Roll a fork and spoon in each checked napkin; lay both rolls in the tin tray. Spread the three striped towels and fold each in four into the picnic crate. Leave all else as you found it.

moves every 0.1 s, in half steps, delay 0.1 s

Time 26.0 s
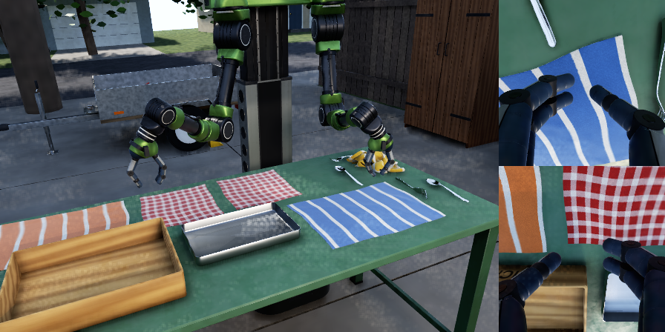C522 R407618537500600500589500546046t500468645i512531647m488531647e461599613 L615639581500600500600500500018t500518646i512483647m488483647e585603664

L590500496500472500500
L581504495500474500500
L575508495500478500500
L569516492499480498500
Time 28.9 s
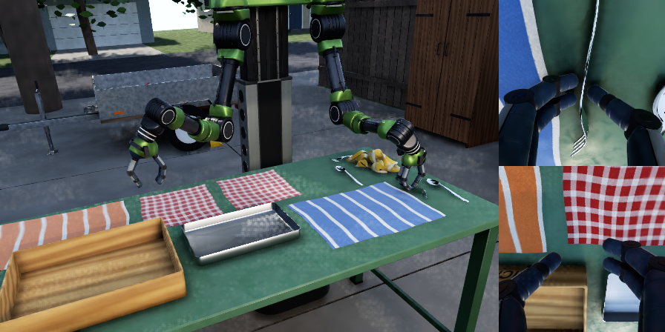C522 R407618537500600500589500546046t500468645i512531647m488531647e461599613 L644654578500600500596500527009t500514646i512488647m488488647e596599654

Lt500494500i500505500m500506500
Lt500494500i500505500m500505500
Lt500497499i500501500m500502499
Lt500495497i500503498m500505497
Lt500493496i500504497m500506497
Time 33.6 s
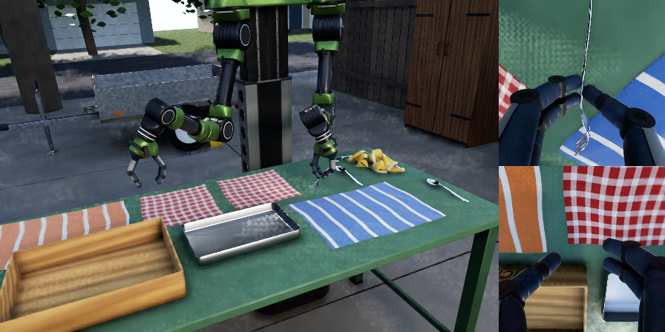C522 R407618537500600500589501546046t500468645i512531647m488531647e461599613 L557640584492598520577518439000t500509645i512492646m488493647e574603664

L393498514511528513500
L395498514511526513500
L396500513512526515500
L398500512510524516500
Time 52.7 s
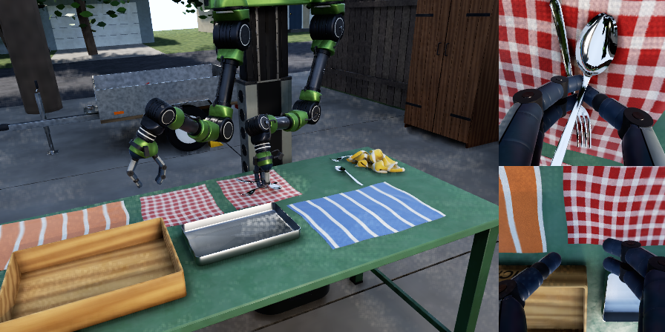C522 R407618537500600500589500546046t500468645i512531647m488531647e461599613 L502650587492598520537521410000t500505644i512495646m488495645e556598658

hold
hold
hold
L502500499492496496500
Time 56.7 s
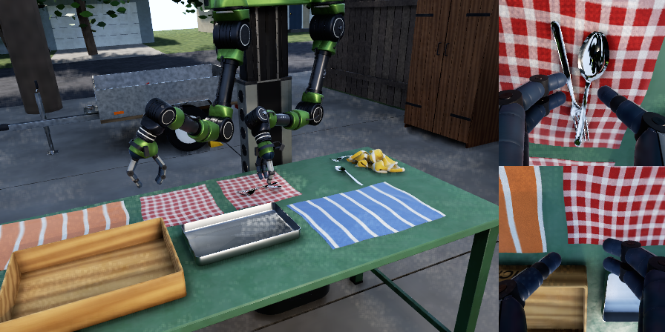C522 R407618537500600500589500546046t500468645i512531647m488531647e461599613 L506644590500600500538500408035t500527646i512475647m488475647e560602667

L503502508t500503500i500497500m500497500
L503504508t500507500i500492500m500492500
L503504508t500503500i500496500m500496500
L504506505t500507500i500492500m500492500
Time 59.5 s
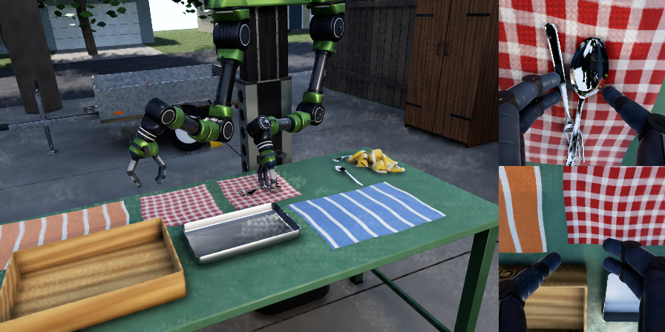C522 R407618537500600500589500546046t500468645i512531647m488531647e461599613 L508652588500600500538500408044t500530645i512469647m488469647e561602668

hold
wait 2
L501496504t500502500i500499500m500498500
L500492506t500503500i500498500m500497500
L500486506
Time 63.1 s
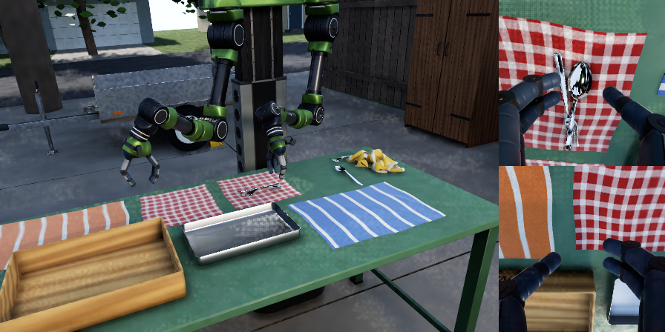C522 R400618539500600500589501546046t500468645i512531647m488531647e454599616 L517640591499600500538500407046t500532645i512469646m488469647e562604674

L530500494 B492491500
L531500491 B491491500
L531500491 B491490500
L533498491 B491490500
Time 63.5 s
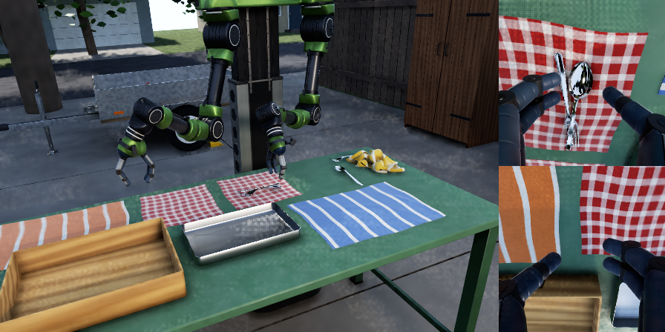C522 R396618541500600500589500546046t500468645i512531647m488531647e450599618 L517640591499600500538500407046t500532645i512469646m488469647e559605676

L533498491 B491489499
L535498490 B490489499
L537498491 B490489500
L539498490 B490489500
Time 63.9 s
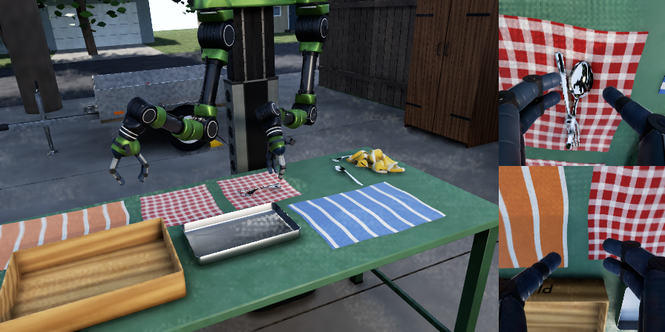C522 R390618543500600500589501546046t500468645i512531647m488531647e444599619 L517640591499600500538500407046t500532645i512469646m488469647e555605679

L539498490 B489488500
L540500488 B489487500
L539500490 B489487500
L541500490 B489487499
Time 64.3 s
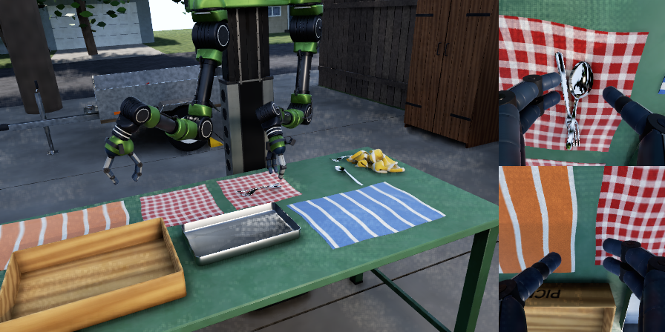C522 R384617545499600500589501546046t500468645i512531647m488531647e438599622 L517639591499600500538500407046t500532645i512469646m488469647e550605681

L542500487 B488487499
L545498488 B488487500
L543498489 B488487500
L545498488 B488487500
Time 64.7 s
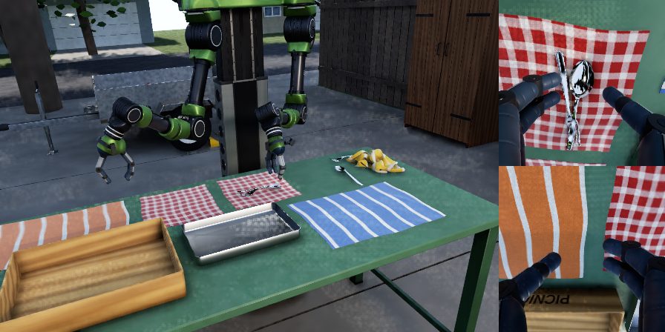C522 R376618548500600500589500546046t500468645i512531647m488531647e431599624 L517640591499600500538500407046t500532645i512469646m488469647e545605684

L544498487 B488486499
L544498487 B488486500
L544498487 B488486500
L544498487 B487487500
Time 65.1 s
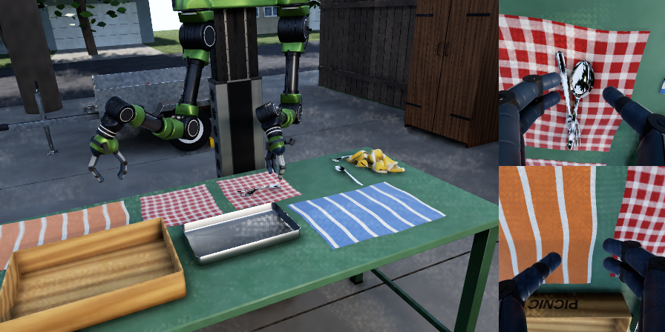C522 R369618550500600500589501546046t500468645i512531647m488531647e424599627 L517640591499600500538500407046t500532645i512469646m488469647e539605686

L545498488 B487486499
L545498488 B488486499
L543498489 B488486500
L544500487 B488487500
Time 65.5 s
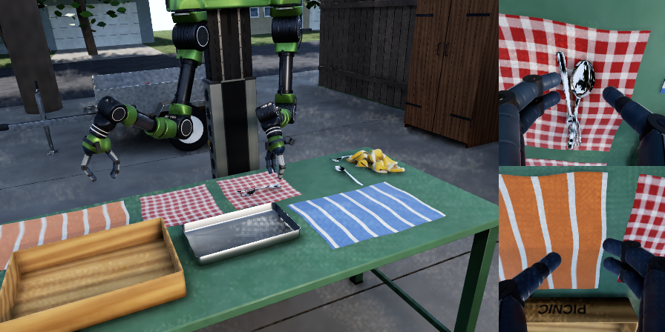C522 R362617553500600500589501546046t500468645i512531647m488531647e416599629 L516639591499600500537500407046t500532645i512469646m488469647e533605688

L542500487 B488487500
L543498489 B489487499
L543498489 B489487499
L541500490 B489488500
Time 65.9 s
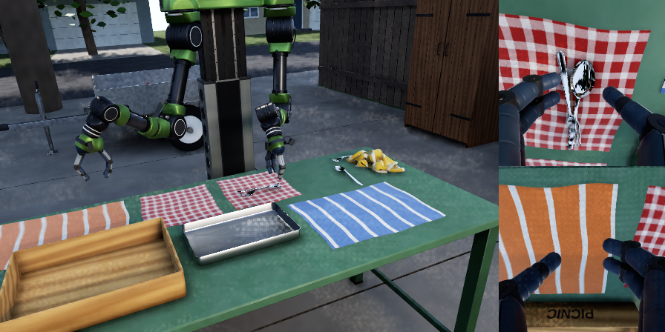C522 R355618556500600500589501546046t500468645i512531647m488531647e409599632 L516640591499600500537500407046t500532645i512469646m488469647e527605690

L540500488 B488488500
L538500489 B489488500
L539498490 B489488500
L537498489 B490488500
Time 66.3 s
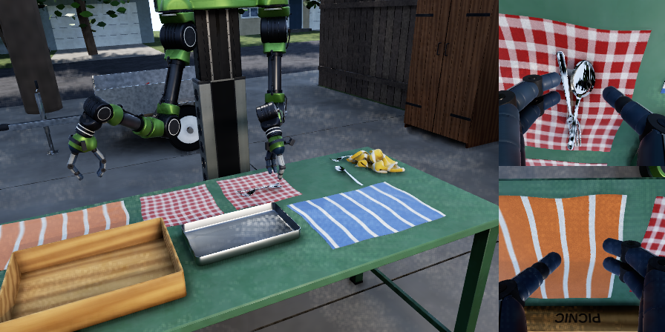C522 R348618558500600500589501546046t500468645i512531647m488531647e403599634 L516640591499600500537500407046t500532645i512469646m488469647e522605691

L537498489 B490489499
L535498490 B491490499
L535498492 B491490500
L535498492 B491490500
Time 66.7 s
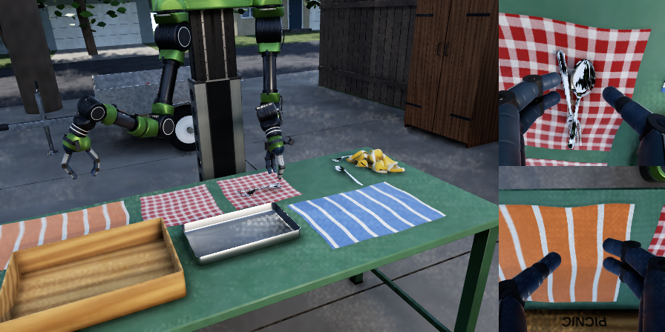C522 R342618560500600500589500545046t500468645i512531647m488531647e397599637 L516640591499600500537500407046t500532645i512469646m488469647e517605691

L532498493 B491490500
L527500493 B492491500
L527500493 B493492500
L527500493 B493493499
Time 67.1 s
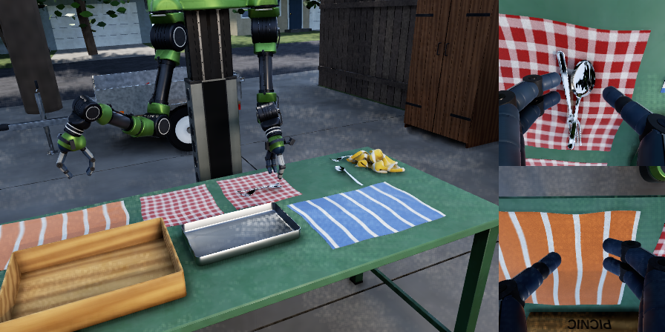C522 R337618562500600500589500545046t500468645i512531647m488531647e392599638 L516639592499600500537500407046t500532645i512469646m488469647e513604692

L526498495 B493493500
L524498496 B494493500
L520498497 B495493500
L520498495 B495494499
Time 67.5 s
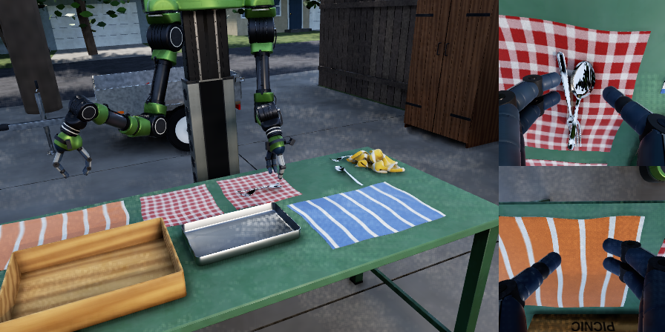C522 R333618564500600500589501545046t500468645i512531647m488531647e388599640 L516640592499600500537500407046t500532645i512469646m488469647e510604692

L518500496 B495495500
L516498497 B496496500
L515498499 B497496500
L512498498 B497497500
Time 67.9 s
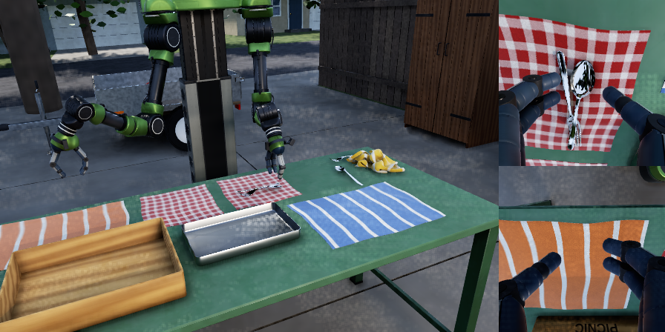C522 R330618565500600500589500545046t500468645i512531647m488531647e385599641 L516640591499600500537500407046t500532645i512469646m488469647e508604692

L510500499 B498498500
B498498500
hold
L503498501
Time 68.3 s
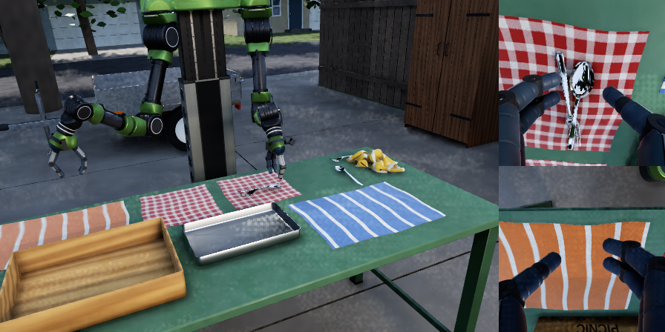C522 R329618565500600500589500545046t500468645i512531647m488531647e384599641 L517640591499600500537500407046t500532645i512469646m488469647e507604692

hold
hold
hold
L501500504
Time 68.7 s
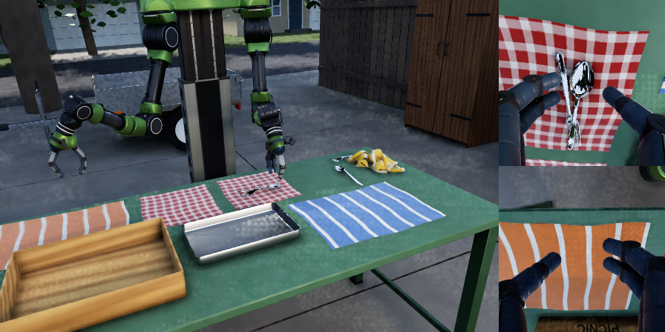C522 R329618565500600500589500545046t500468645i512531647m488531647e383599642 L517639591499600500537500407046t500532645i512469646m488469647e506604692

hold
hold
hold
R511498500500498500500
R523498500500494500500t500501500i500499500m500499500
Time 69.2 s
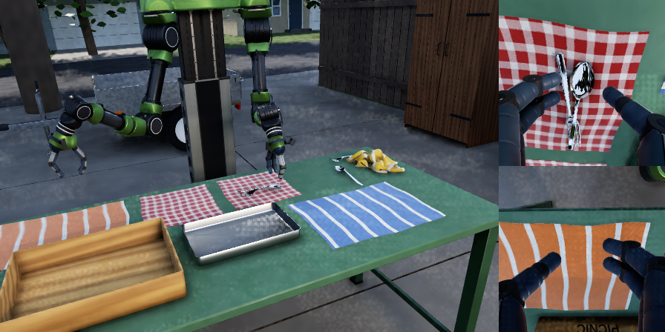C522 R329618565500600500589500545046t500468645i512531647m488531647e383599642 L517640591499600500537500407046t500532645i512469646m488469647e507604692

R545498497500486500500 L503498501
R566498496500478500500 L504498501t500499500m500501500
R593500493500470500500 L506498498
R611500491500466500500t500501500i500499500m500499500 L506500498
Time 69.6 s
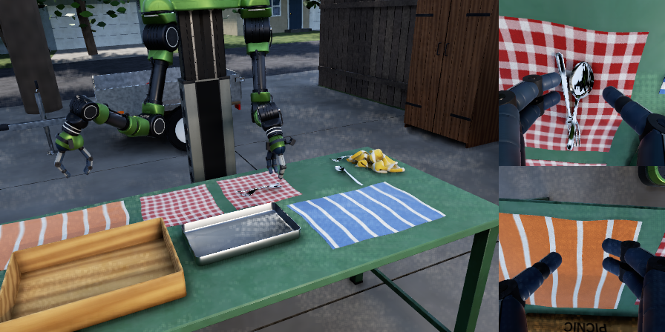C522 R336618564499600500585501553044t500469645i512530647m488530647e386600643 L517639591499600500537500407045t500531645i512469646m488469647e507604692

R624502490500462500500 L506500498t500496499i500503499m500503499
R626502492500462500500 L506500498t500499500i500501500m500501500
R625504494499462498500 L508498497t500497500i500503500m500503500
R624504492499462498500t500501500i500499500m500499500 L508498497t500501500i500499500m500499500
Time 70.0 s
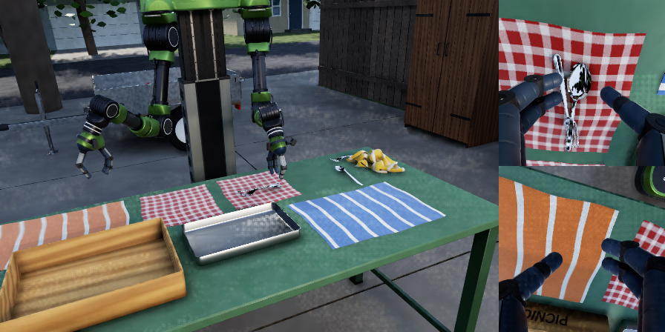C522 R356618562499600500572501569043t500470645i512529647m488529647e393602647 L518640590499600500537500407041t500529645i512471646m488471646e507604691

R623504493499462498500 L509498497t500501500i500500501m500500501
R623506495499464498500 L509500497500498500500t500501500i500500501
R623506495499464498500 L509500495i500501500m500501500
R624508497501464497500 L509500495
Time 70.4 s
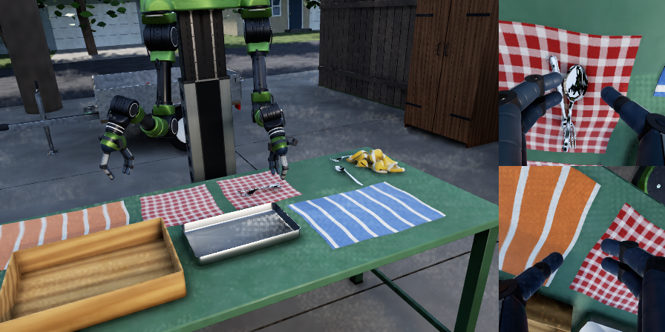C522 R376619561499600500556501583041t500470645i512529647m488529647e398604651 L519640590499600500537500407042t500530645i512471647m488471647e507603690

R622508497502464499500i500499500m500499500 L509500495
R620510498500466500500 L509502497
R620510498499466498500t500504499i500497499m500497499 L509502497t500497500i500503500m500503500
R618512499499468498500t500501500i500499500m500499500 L509500495499500498500t500498500i500501500m500501500
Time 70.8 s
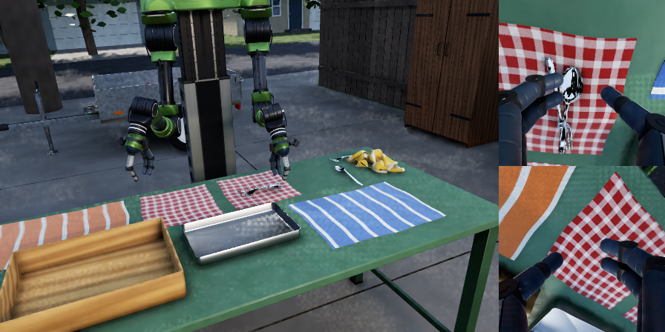C522 R396621560499600500538500593040t500471645i512528647m488528647e403604653 L521640588499600500538500407041t500530645i512472646m488472647e507603689

R619512501499468498500t500504500i500497500m500497500 L509500495t500497500i500502500m500503500
R619514501499468498500t500499500i500501500m500501500 L511500494t500500501m500500501
R617514501499468498500t500499500i500500501m500500501 L511500494m500499500
R618514503499468498500t500499500 L510500492t500499500m500501500
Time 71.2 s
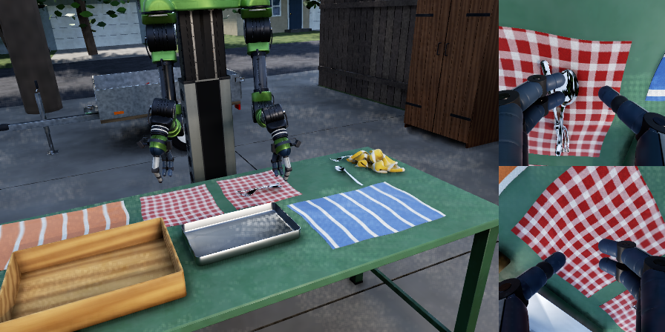C522 R416623559499600500520500598037t500473645i512526646m488527646e406604654 L522640587500600500538500407036t500527646i512474646m488474647e508603688

R616514504499468498500i500499500m500499500 L510500492t500499500m500500499
R616514504499468498500 L511502494m500501500
R614518504500470500500t500501500 L511502494
R614520504500470500500t500499500 L511504494t500499500
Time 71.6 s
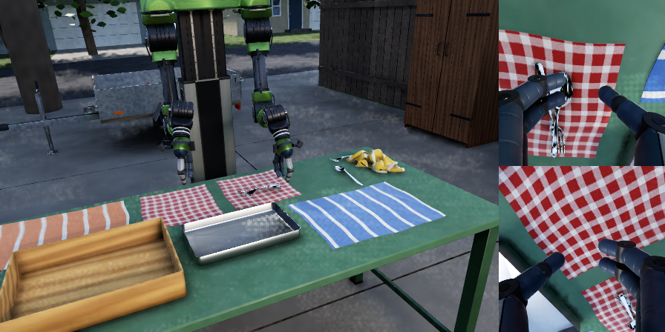C522 R435626559500600500502500600037t500472645i512526647m488526647e410604653 L524641586500600500538500407036t500527646i512474646m488474647e508602687

R613526507502470499500t500503499i500497499m500497499 L510504492i500501500
R613532507501472497500t500501500i500499500m500499500 L512506492501500502500i500500501m500501500
R611540509501472497500t500504499i500497499m500497499 L513508489i500501500
R610548510502474499500t500501501i500500501m500500501 L513512489503500501500t500499500
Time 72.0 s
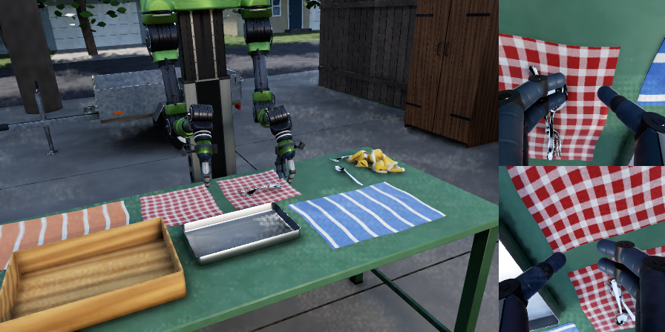C522 R454631560499600501485499599034t500474645i512524646m488524646e415603651 L526642584500600500538500407034t500526646i512474647m488475647e509602685

R610552510502474499500t500503500i500497500m500497500 L514514491
R608556511502474499500t500498501i500501501m500501501 L514514491i500501500
R597552510502476499500t500499500 L514514491503500501500
R582546511502480499500i500501500m500501500 L512510492i500501500m500501500
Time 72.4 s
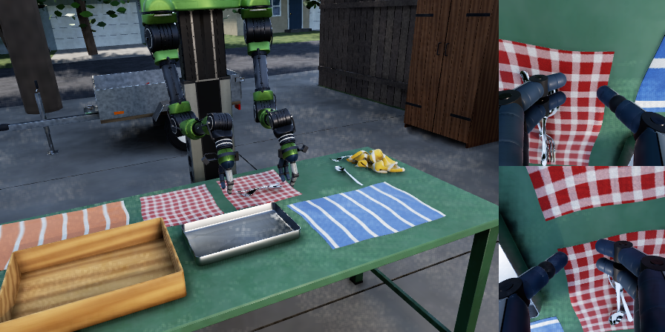C522 R472640561499600502471498596031t500475645i512523647m488523647e420601648 L528644582499600502538502407033t500525646i512475646m488475647e510601683

R560532508499486498500 L508508493
R541522507499490498500
R521510505
hold
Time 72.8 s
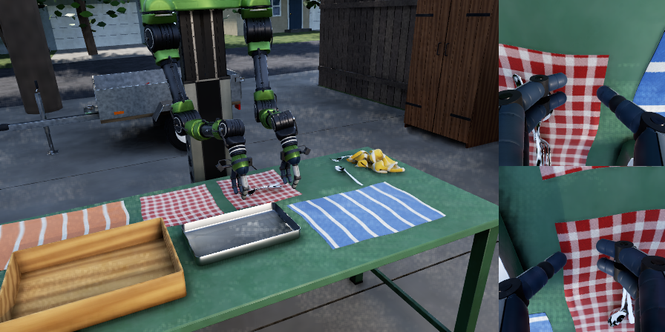C522 R482646562499600502463497593032t500475645i512524647m488524647e425600646 L529646581499600502538503407032t500525646i512476646m488476647e511600681

hold
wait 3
R498500501
R497500499
hold
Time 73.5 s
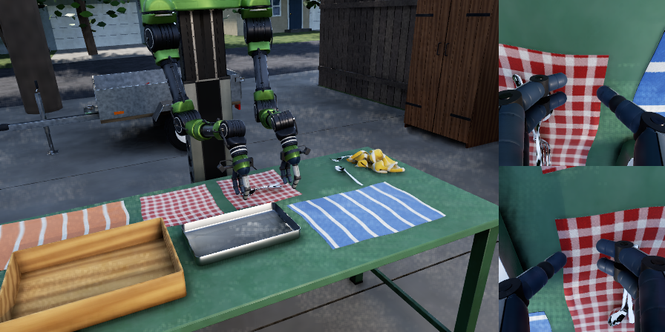C522 R483646562499600502462498593032t500475645i512524647m488524647e425600646 L529646581499600502538503407032t500525646i512476646m488476647e511600681

R498498501
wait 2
R491512499 L506512504
R484524497 L512524509
R482532498 L512532511
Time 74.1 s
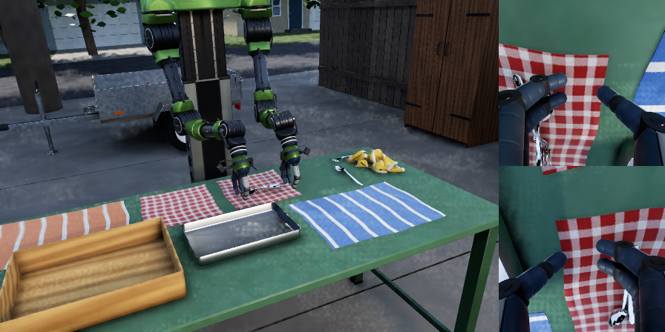C522 R483646562499600502462498593032t500475645i512524647m488524647e425600646 L530646581499600502538503407032t500525646i512476646m488476647e511600681

R485528499 L509530507
R492524501 L504524505
R496520501 L501520502
R499516503 L499516503
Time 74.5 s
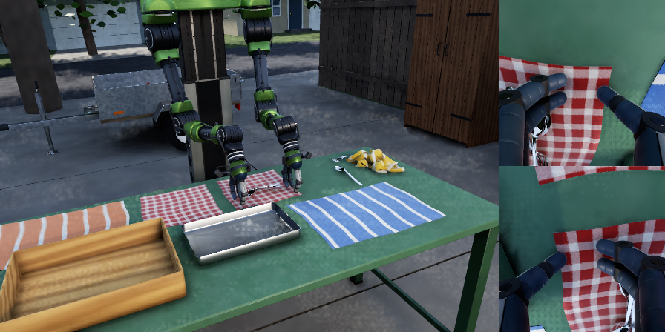C522 R480651561499600502462498593032t500475645i512524647m488524647e423600647 L531651582499600503538503407032t500525646i512476646m488476647e511600682

R499512503 L499512503
hold
hold
hold
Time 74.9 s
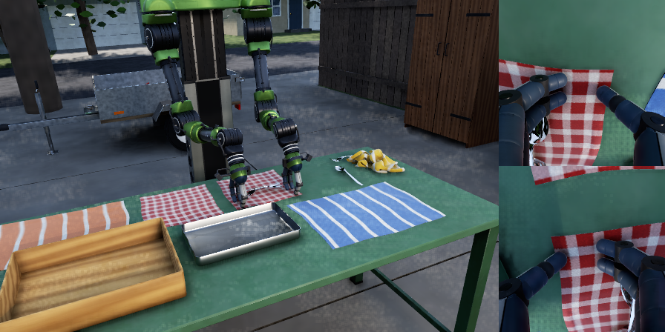C522 R480653561499600502462498593032t500475645i512524647m488524647e423600647 L531653582499600502538503407032t500525645i512476646m488476647e511600682

R499502503t500501500i500498500m500498500 L499502503t500498500i500501500m500502500
R498502505t500507499i500494499m500494499 L498502505t500493498i500505499m500505499
R496502508t500504500i500496500m500496500 L496502508t500499500i500501500m500501500
Rt500503501i500496500m500496500 Lt500493498i500505499m500505499
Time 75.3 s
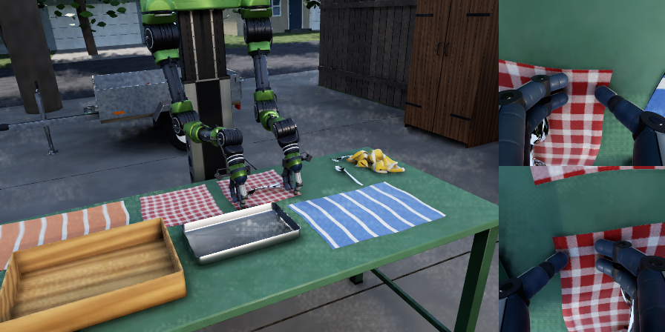C522 R480654562499600502462498593026t500478645i512521646m488521646e423600647 L531654582499600502538502407026t500521645i512478646m488479646e511601683

R496500508i500499500m500499500 L496500508t500499501i500502500m500503500
R496502508t500508498i500493498m500493498 L496500508t500496499i500503499m500504499
R496502508t500517494i500487496m500487496 L496500508t500490496i500509497m500509497
R496502508t500518492i500486495m500486495 L496500508t500482492i500515495m500515495
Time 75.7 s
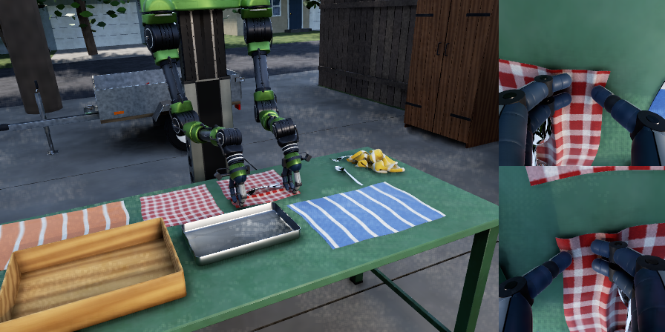C522 R479654563499600502462498593016t500483644i512516645m488516645e423601648 L531654583499600502538502407019t500518644i512481646m488482646e511601684

R498498507t500497502i500503502m500503502 L498500507t500484493
R496498508t500498503i500501502m500501502 L498498507t500489496i500510497m500510497
R496498508t500504499i500496499m500496499 L498498507t500494499i500506499m500506499
R496498508t500515493i500487495m500487495 L498498507t500510508i500495505m500496505
